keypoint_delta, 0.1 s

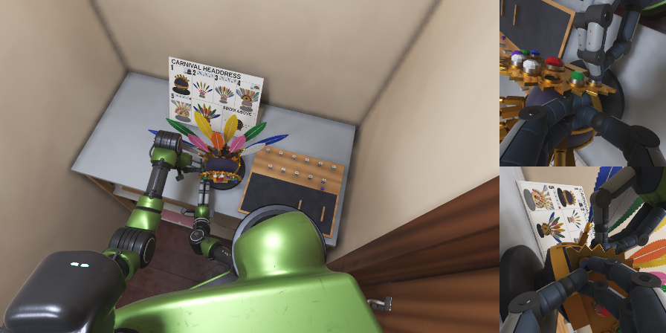R -179 1121 442, 5 -22 97, 16 -96 -23, 0, tips 0 -2 142, 12 14 147, -12 -2 142. L -194 1078 485, 58 82 3, -81 58 -8, 0, tips 0 1 139, 12 0 145, -12 1 144. Base. Camera 2022, 0 91 42, 100 0 0

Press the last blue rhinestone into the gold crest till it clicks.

R500500500502500500502500500t500519487i500474487m500491494 L500500500500500499500500499t500485491i500516491m500514492 B500500500
